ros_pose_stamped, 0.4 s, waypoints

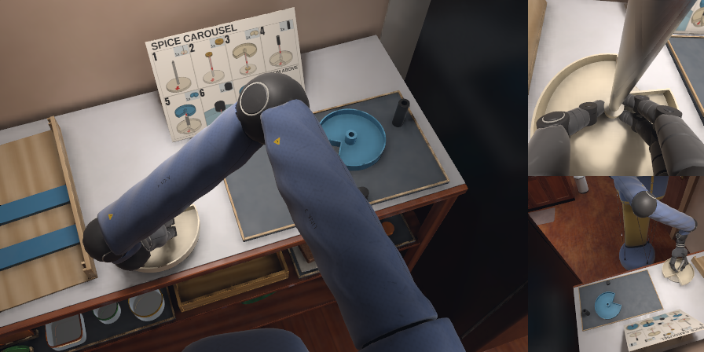R 721 185 62, 61 -7 -79, -1 -100 8, 21, tips 0 -28 176, 15 16 178, -15 16 178. Base. Camera 74 -7 1339, 50 -7 -86, -15 -99 0
pose: {position: {x: 0.7215, y: 0.1852, z: 0.0620}, orientation: {x: 0.946, y: 0.006, z: 0.322, w: 0.039}}
gripper: {position: 0.0213}
thumb: {thumb_x: 0.0000, thumb_y: -0.0281, thumb_z: 0.1756}
index: {index_x: 0.0152, index_y: 0.0156, index_z: 0.1778}
middle: {middle_x: -0.0152, middle_y: 0.0158, middle_z: 0.1777}
base: {forward: 0.0000, left: 0.0000, turn_left: 0.000}

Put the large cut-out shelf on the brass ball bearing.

pose: {position: {x: 0.7217, y: 0.1848, z: 0.0670}, orientation: {x: 0.947, y: 0.006, z: 0.320, w: 0.038}}
gripper: {position: 0.0250}
thumb: {thumb_x: 0.0000, thumb_y: -0.0306, thumb_z: 0.1760}
index: {index_x: 0.0152, index_y: 0.0180, index_z: 0.1781}
middle: {middle_x: -0.0152, middle_y: 0.0182, middle_z: 0.1781}
